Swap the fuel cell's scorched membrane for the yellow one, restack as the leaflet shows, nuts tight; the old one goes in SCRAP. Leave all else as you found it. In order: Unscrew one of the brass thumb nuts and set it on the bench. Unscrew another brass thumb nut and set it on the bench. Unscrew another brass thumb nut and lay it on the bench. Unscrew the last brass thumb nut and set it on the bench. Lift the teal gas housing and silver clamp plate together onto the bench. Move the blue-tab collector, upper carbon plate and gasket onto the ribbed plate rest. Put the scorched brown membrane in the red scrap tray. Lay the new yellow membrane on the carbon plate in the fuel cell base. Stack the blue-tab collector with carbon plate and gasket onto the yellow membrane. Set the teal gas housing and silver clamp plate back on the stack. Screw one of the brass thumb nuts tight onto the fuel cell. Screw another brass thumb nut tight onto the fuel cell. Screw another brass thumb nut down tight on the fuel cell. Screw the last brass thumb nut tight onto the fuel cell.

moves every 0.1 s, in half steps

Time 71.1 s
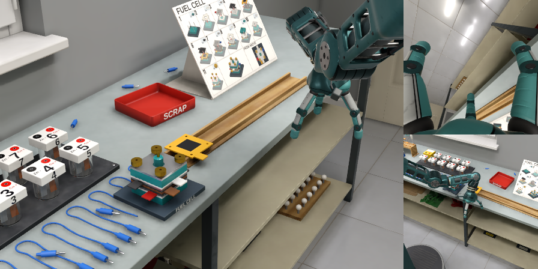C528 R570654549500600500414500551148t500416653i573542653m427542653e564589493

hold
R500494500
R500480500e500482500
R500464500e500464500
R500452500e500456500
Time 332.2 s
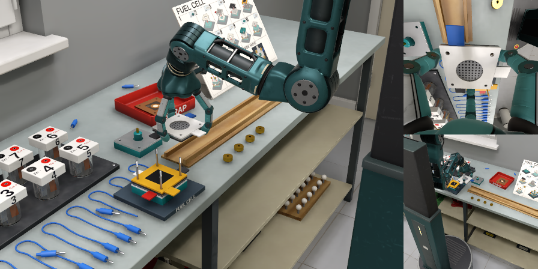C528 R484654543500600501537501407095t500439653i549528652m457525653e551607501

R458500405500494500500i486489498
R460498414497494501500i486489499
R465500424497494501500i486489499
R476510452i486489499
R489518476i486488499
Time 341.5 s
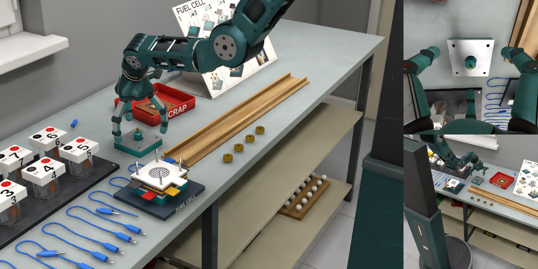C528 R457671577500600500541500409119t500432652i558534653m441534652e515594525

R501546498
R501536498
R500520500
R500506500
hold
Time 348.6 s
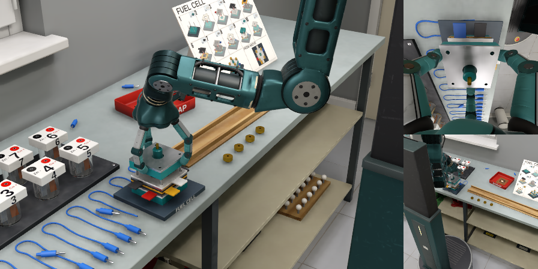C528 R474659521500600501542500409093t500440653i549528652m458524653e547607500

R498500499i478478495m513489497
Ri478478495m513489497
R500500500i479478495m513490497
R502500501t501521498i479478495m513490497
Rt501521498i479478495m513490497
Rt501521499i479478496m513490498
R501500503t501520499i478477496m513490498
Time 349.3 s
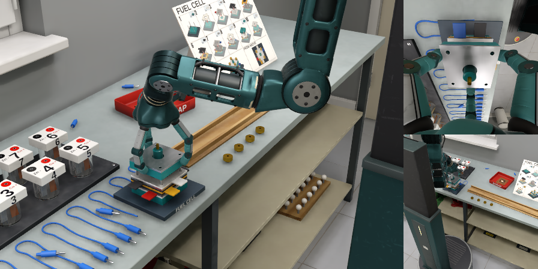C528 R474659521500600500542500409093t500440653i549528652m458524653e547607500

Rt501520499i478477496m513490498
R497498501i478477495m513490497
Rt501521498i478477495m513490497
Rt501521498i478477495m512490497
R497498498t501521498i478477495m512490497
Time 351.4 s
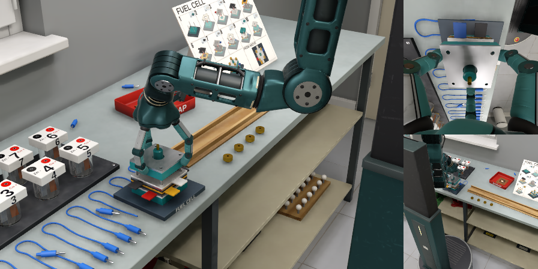C528 R474660521500600500543500410093t500441653i549528652m458524652e547607500

Rt501520499i480476496m510491498
Rt501519499i478475495m510491498
R500498500502498501500t501519499i478475495m510491498
R498498499502494501500t501520499i478475495m510491498
Rt501520498i479476495m510491498
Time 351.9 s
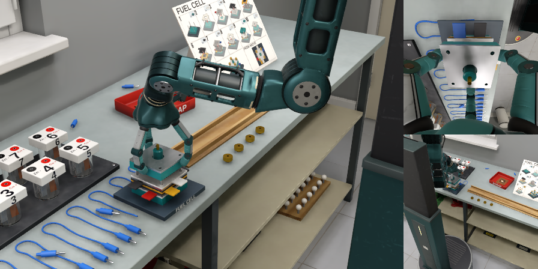C528 R474660520500600500542500409093t500441653i549528652m458524652e547607500

R498498499t501521498i479476495m510491498
R499498497t501521498i479476495m510491498
R501498498t501520498i479476495m510491498
R503500499t501519499i478475495m510492498
R502500501t501519499i478475495m510492498
Rt501520499i478475495m510492498
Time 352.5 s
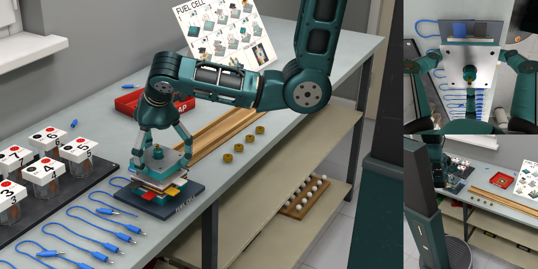C528 R474660520500600500542500409093t500441653i549528652m458524652e548607500

R501498503t501520499i478476495m509491498
R500498504t501520499i478476495m509492498
R498498503t501520498i478476495m509492498
R496498500t501521499i480477496m509491499
Rt501521499i480477496m509492499
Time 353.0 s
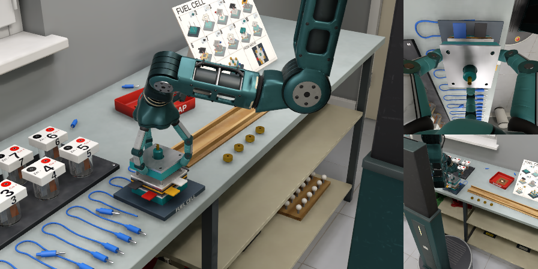C528 R474660521500600500542500409093t500441653i549528652m458524652e547607500

R497498498t501520499i480477496m509492499
Rt501519499i480477496m509492498
R500498500t501520498i479476495m509492498
Rt501521498i479476495m509492498
Rt501520498i478476495m509492498
Rt501519499i479476496m509492499
Rt501519499i479477496m509492499
Rt501520498i479476495m509492498
Rt501520498i479476495m509492498
R500494500t501520498i479476495m509492498
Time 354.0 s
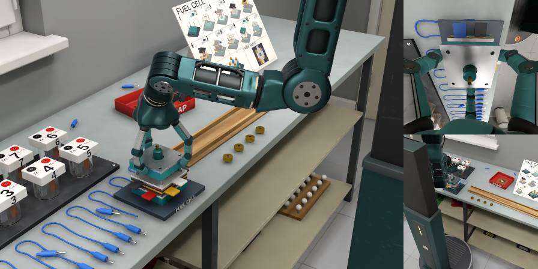C528 R474660520500600500542500409093t500441653i549528652m458524653e547607500

R500490500t501520499i479476496m509492499
R500492500500496500500t501519499i479476496m509492499
R500496500500492500500t501519499i479476496m509492499
Rt501521498i479477495m509492498
Rt501522498i480477496m509492498
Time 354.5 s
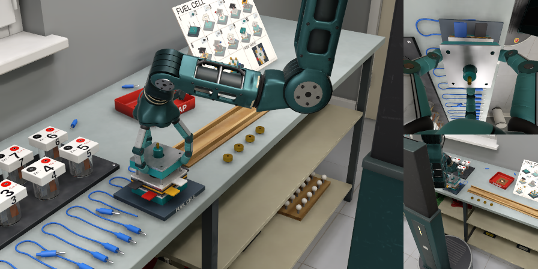C528 R474659520500600500545500411093t500441653i549528652m458524653e548607500

R497498501500506500500t501521499i480477496m509492498
R497498501500512500500t501520499i480477496m509492498
Rt501519499i479476496m509492498
Rt501520499i478476495m509492498
R500498500500498500500t501520498i478476495m509492498
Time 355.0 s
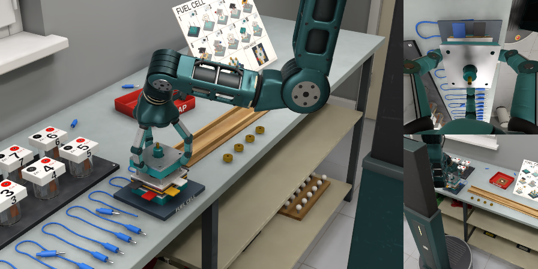C528 R474659521500600500540500408093t500441653i549528652m458524653e547607500

R500498500500494500500t501520498i478476495m509492498
Rt501519499i478476495m509492498
R500498500t501519499i478476495m509492498
Rt501520498i479476495m509492498
Rt501520498i479476495m509492498
Rt501520499i478476495m509492498
R500500500t501519499i478476495m509492498
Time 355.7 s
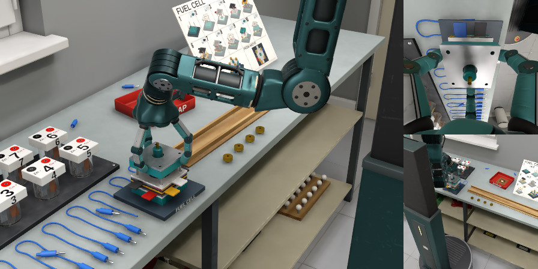C528 R474659520500600500542500409093t500441652i549528652m458524652e547607500

R500502500t501519499i479476496m509492499
R502506501t501520498i479476495m509492498
R502506501t501520498i478476495m509492498
R502506501t501520499i479476496m509492499
Rt501519499i479477496m509492499
Rt501519499i480477496m509492499
Rt501519499i480477496m509492499
Rt501520499i479477496m509492499
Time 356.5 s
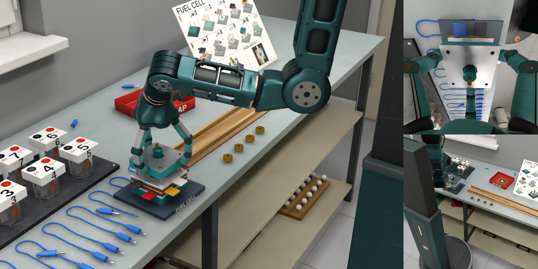C528 R474659520500600500542500409093t500441652i549528652m458524652e547607500

R500502500t501520499i479476496m509492499
R500500500t501520499i479477496m509492499
R500500500t501519499i479476495m509492498
R498500499t501520499i479477496m509492499
Rt501520499i479477496m509492499
R500500500t501520499i479476496m509492499
Rt501520499i478476495m509492498
R502500501t501520499i479476495m509492498
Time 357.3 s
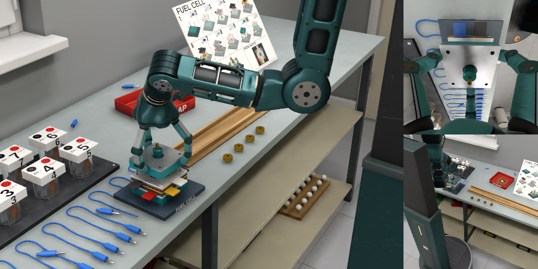C528 R474659520500600500542500409093t500441652i549528652m458524652e547607500

Rt501520499i479476496m509492499
R501500503t501519499i479476495m509492498
R499500502t501520499i478476495m509492498
Rt501520499i479476496m509492499
R497500501t501520499i479477496m509492499
R496500500t501520499i479476496m509492499
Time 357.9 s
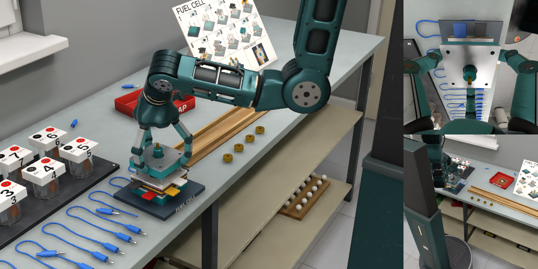C528 R474659521500600500542500409093t500441652i549528652m458524652e547607500

R497500498t501521499i479477496m509492499
Rt501521498i479476495m509492498
R500500500t501520499i478476495m509492498
Rt501520499i479476496m509492499
Rt501520499i479476496m509492499
Rt501520499i479476496m509492499
Rt501520499i478476495m509492498
Rt501520499i478476495m509492498
Rt501520499i479476495m509492498
Rt501520499i479476496m509492499
R500498500t501520498i478476495m509492498
R500498500500496500500t501520499i478476495m509492499
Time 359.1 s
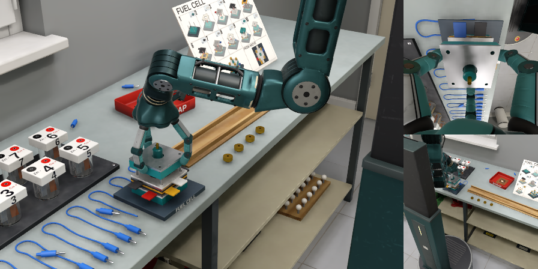C528 R474659520500600500542500409093t500441652i549528652m458524652e547607500

R500498500500492500500t501520499i478476495m509492498
Rt501521499i480477496m509492499
Rt501521499i480477496m509492499
R497498501500506500500t501521498i479476495m509492498
R497498501500512500500t501521499i480477496m509492499
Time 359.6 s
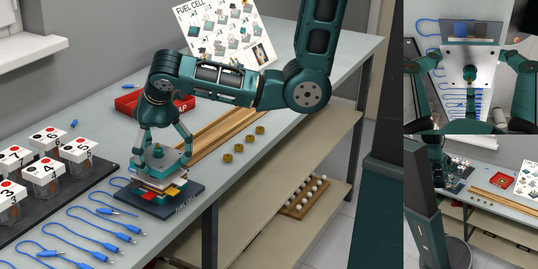C528 R474659520500600500543500410093t500441653i549528652m458524653e547607500

R500500500500510500500t501519499i479476495m509492498
Rt501519499i478476495m509492498
R498498499500498500500t501518499i477475494m509492498
R498498499500494500500t501519499i477475495m509492499
Rt501520499i478476495m509492499
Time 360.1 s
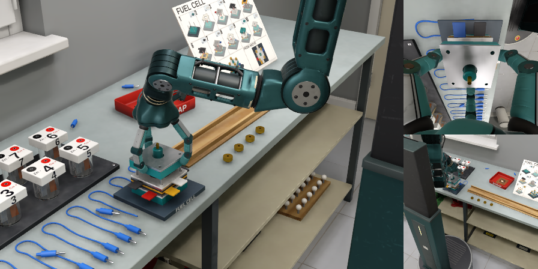C528 R474659520500600500542500409093t500441653i549528652m458524652e547607500

R498498499t501520498i478476495m509492498
R499498497500500500500t501520498i479476495m509492498
R501500498t501520499i478476495m509492498
R503500499t501520499i477475495m508492498
Rt501520499i478476495m509492498
R501498503t501519499i478476495m509492498
Rt501519499i478476495m509492498
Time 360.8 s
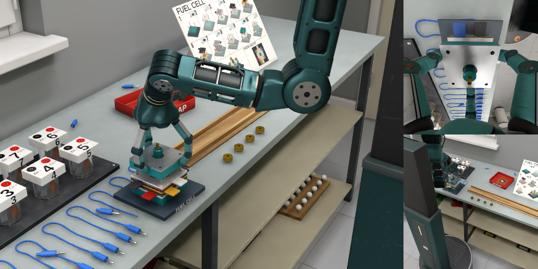C528 R474659520500600500542500409093t500441653i549528652m458524652e547607500

R498500503t501520499i478476495m509492498
Rt501520498i478476495m509492498
R497498501t501521499i480477496m509492499
R496500500t501520499i480477496m509492499
R497500498t501520499i479476496m509492499
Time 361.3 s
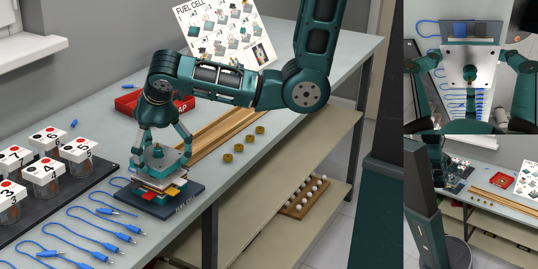C528 R474659521500600500542500409093t500441653i549528652m458524652e547607500

R498500496t501521499i479477496m509492499
R498500499t501519499i478476495m509492498
R500500500t501520499i477475495m509492499
Rt501520498i478476495m509492498
Rt501520498i478476495m509492498
Rt501520499i478476495m509492498
Rt501519499i478476495m509492498
Rt501519499i478476495m509492498
R500496500t501520499i478476495m509492498
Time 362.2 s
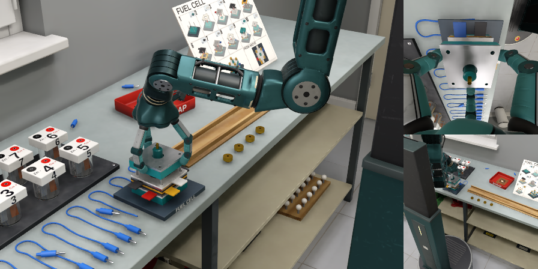C528 R474659520500600500542500409093t500441652i549528652m458524652e547607500

R500492500t501520499i478476495m509492499
R500494500500496500500t501520499i478475495m509492499
R500496500500494500500t501520499i478476495m509492499
Rt501521498i479476495m509492498
Rt501521498i479476495m509492498
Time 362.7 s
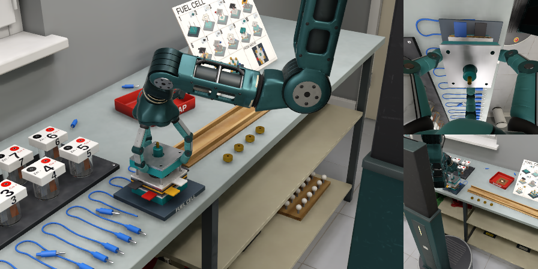C528 R474658520500600500544500410093t500441653i549528652m458524653e547607500

R497498501500504500500t501520499i478476495m509492498
R497498501500510500500t501520499i479476495m509492498
R498498499500510500500t501520499i479476496m509492498
Rt501520499i478476495m509493498
R497498501502498501500t501520499i477475495m508493499
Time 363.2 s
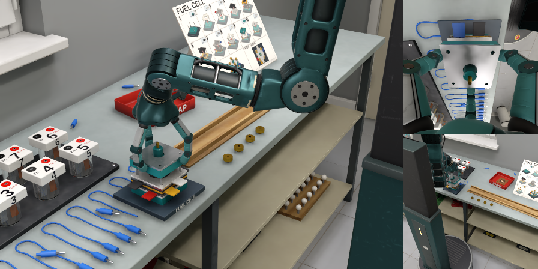C528 R474658520500600500539500408093t500441653i549528652m458524652e546607500

R497498501502494501500t501519499i477475495m508493499
Rt501520499i479476496m509493499
Rt501519499i479476496m509492498
Rt501520498i479476495m509493498
Rt501521498i479476495m509493498
Rt501520498i478476495m509493498
R500500500t501519499i479476496m509493498
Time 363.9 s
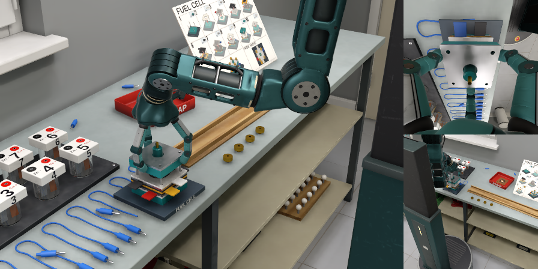C528 R474658520500600500542500409093t500441652i549528652m458524652e547607500

R502502501t501519499i480477496m509493498
R502504501t501519499i478476495m509493498
R502506501t501519499i478476495m509493498
Rt501520499i478476495m509493498
Rt501520499i479476496m509493499
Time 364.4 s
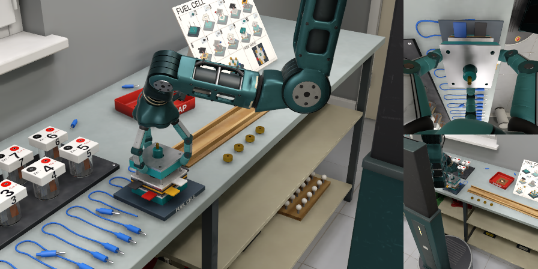C528 R474659521500600501542501409093t500441653i549528652m458524652e547607500

Rt501519499i478476495m509493499
Rt501519499i478476495m509493499
Rt501519499i478476496m509493499
R500500500t501520499i478476496m509493499
R500498500t501520499i478476495m509493499
R498498499t501519499i478476495m509493499
R498498499500498500500t501520498i478476495m509493498
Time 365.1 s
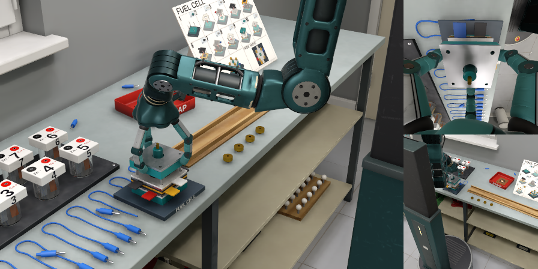C528 R474659520500600500542500409093t500441653i549528652m458524652e547607500

Rt501520498i478476495m509493498
R500498500t501520498i479476495m509493498
R502498501t501519499i479476496m509493499
Rt501519499i479476495m509493498
R501498503t501519499i478476495m509493499
Rt501519499i478476495m509493499
R499498502t501520499i480477496m509493499
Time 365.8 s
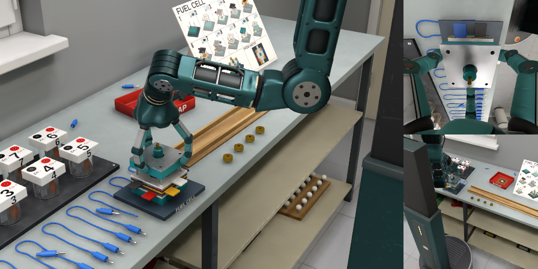C528 R474659521500600500542500409093t500441652i549528652m458524652e547607500

Rt501520499i479476496m509493499
R497500501t501520499i480477496m509493499
Rt501520499i480477496m509493498
R498498499t501521499i480477496m509493498
Rt501520499i479476496m509493498
Rt501520499i478476495m509493498
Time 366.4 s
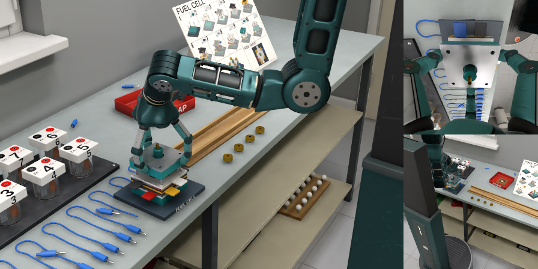C528 R474659520500600500542500409093t500441653i549528652m458524652e547607500

R500500500t501520499i480477496m509493499
Rt501520499i480477496m509493499
Rt501520499i479476496m509493499
Rt501520499i478476495m509493498
Rt501520498i479476495m509493498
Rt501520499i479476496m509493498
R500498500t501520498i479476495m509493498
Rt501520498i479476495m509493498
R500498500500496500500t501519499i478476495m509493498
R500498500500494500500t501519499i479476495m509493498
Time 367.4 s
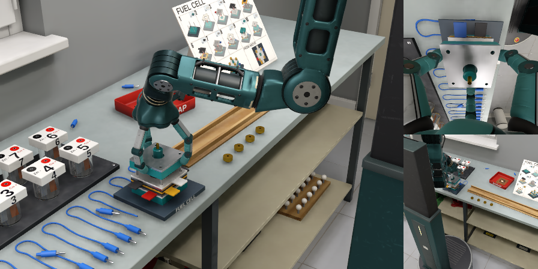C528 R474659520500600501544500410093t500441653i549528652m458524652e547607500

R499498502499494502500t501520499i479476496m509493499
R497498501499498502500t501520499i480476496m509493499
R497498501500506500500t501521499i480477496m509493499
R497498501500512500500t501521499i480477496m509493498
Rt501520499i479476495m509493498
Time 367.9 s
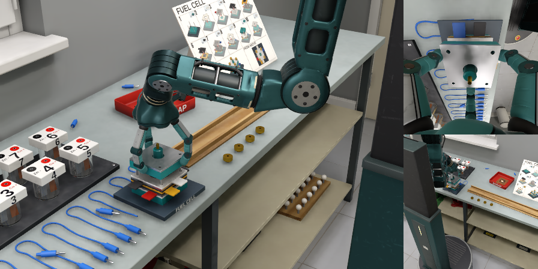C528 R474659520500600500540500408093t500441653i549528652m458524653e547607500

Rt501519499i479476496m509493498
R500498500500498500500t501519499i478476495m509493498
R500498500500494500500t501519498i478476495m509493498
R498498499t501519498i478476495m509493498
Rt501519498i478476495m509493498
Rt501520498i478476495m509493498
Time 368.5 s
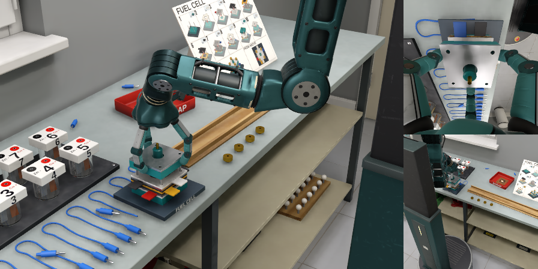C528 R474659520500600500542500409093t500441652i549528652m459524652e547607500

R501498498t501520499i478476495m509493498
R503498499t501520499i478476495m509493498
Rt501520499i478476495m509493498
R502500504t501519499i478476495m509493498
Rt501519499i478475495m509493498
R499498502t501520499i478475495m509493499
